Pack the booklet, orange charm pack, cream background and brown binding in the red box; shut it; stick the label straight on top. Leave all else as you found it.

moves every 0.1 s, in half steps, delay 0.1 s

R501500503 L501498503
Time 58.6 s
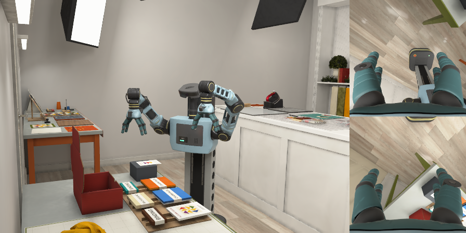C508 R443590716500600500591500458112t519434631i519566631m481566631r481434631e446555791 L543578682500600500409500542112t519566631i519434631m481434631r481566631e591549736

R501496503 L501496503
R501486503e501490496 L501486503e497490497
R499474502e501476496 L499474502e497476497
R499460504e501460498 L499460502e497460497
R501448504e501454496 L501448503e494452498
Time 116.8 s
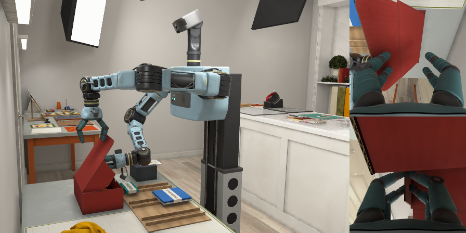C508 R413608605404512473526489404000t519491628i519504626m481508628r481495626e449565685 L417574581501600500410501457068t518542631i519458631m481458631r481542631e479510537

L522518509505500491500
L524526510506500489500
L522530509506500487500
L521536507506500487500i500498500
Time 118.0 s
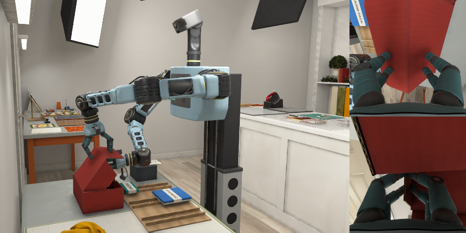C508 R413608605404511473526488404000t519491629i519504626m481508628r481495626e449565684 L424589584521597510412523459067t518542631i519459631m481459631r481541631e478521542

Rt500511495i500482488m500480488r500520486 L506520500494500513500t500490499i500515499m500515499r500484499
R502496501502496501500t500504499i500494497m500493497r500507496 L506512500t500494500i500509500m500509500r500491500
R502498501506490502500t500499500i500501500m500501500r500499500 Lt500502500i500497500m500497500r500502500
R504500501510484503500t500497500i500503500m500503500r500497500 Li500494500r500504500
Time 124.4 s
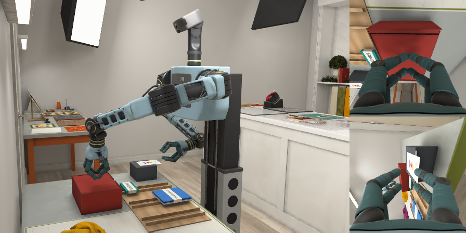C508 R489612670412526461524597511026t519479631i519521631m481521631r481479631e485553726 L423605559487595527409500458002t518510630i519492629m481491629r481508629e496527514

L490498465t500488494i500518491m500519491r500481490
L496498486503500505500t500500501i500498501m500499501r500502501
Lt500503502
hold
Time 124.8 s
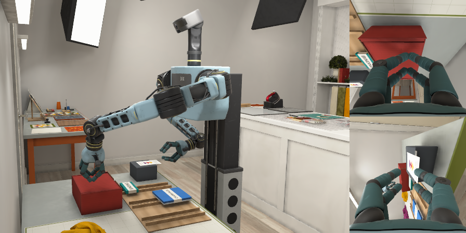C508 R489612670412526461524597511026t519479631i519521631m481521631r481479631e485553726 L421605555483594530409497458001t518509630i519493629m481492630r481508630e498528512

hold
R496518499i500499500r500501500
R489536496t500504499i500494498m500495499r500507498
R480544491t499500500i500499500m500501500r500501500
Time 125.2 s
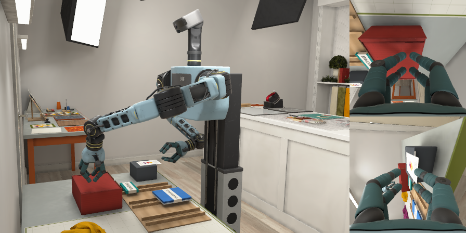C508 R488614670412526461524597510024t519480631i519520631m481520631r481480631e486554725 L422605555483594530409497458006t518511631i519489631m481490631r481511631e498528512

R471542486t500504500i500496500m500496500r500504500
R467528485t500502500i500497500m500497500r500503500
R469516486t500508498i500487496m500487496r500513496
R480504491t500502499i500496499m500497499r500504499
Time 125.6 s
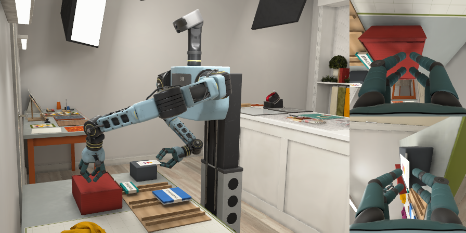C508 R482620668412526461524597510015t519484630i519515630m481516630r481486630e484556723 L422605555483594530409497458006t518511631i519489631m481490631r481511631e498528512

Rt500508497i500488495m500488495r500512495
Rt500498501i500506502m500504502r500494502
Rt500501502i500502503m500501503r500498503
Rt500496502i500506503m500506503r500494503
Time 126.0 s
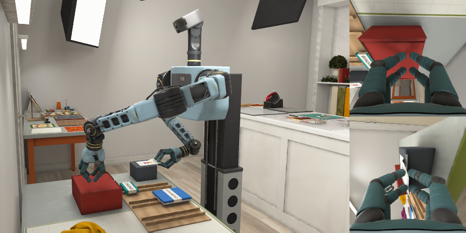C508 R481620667412526461524597510009t518486630i519511630m481512629r481489630e484556724 L422605555483594530409497458006t518511631i519489631m481490631r481511631e498527512

Rt500502500i500495499m500496499r500505499
Rt500502500i500499500m500499500r500501500
Rt500506498i500491497m500491497r500509497
Rt500511496i500485493m500484493r500515493
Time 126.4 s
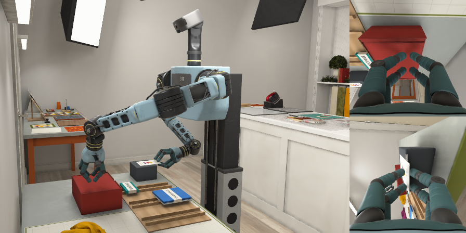C508 R481620667412526461524597511005t518488630i519510630m481510630r481491630e484556724 L422605555483594530409497458006t518511631i519489631m481490631r481511631e498528512

Rt500501500i500498500m500499500r500502500
Rt500504498i500492496m500493497r500509496
Rt500510495i500484491m500485492r500518490
R503500499t500514493i500478487m500479488r500523486
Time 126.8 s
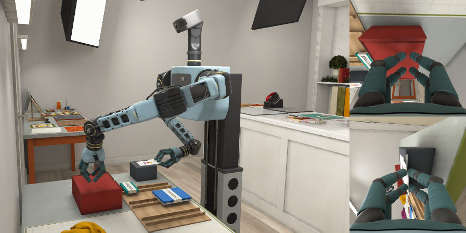C508 R481620667412526461524597510000t518492629i519505628m481506629r481494629e484556724 L422605555483594530409497458006t518511631i519489631m481490631r481511631e498528512

hold
Rt500512494
R503496499
R499480497
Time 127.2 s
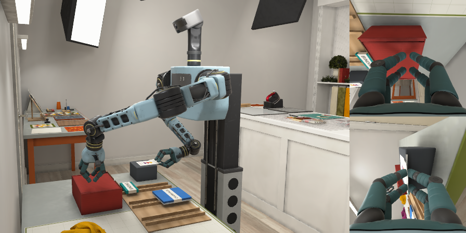C508 R480620667412526461524597510000t518493628i519504628m481505628r481494629e484556724 L421605555483594530409497458006t518511631i519489631m481490631r481511631e498528512

R495460496
R491442495
R489430494
R490412492
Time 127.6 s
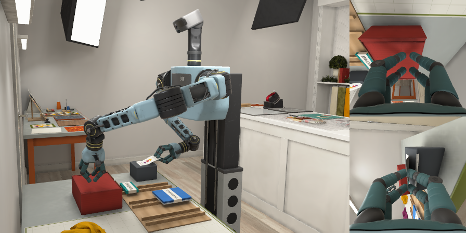C508 R479612666412527461525596511000t518493628i519504628m481505628r481494629e481551727 L422605555483594530409497458006t518511631i519489631m481490631r481511631e498528512

R490402484
R495414452500500500500
R498436415501500496500
R499460388502500494500
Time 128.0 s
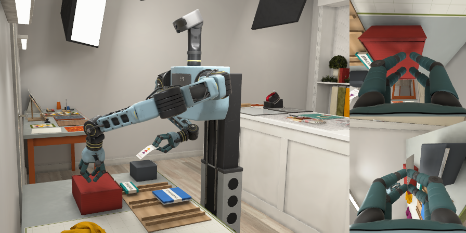C508 R478597659412529462526596511000t518493628i519504628m481505628r481494629e479546729 L422605555483594530409497458006t518511631i519489631m481490631r481511631e498528512

R492478375504498495500e521570461
R476488374504498493500e514574452
R458494379502498492500
R438496387502498492500
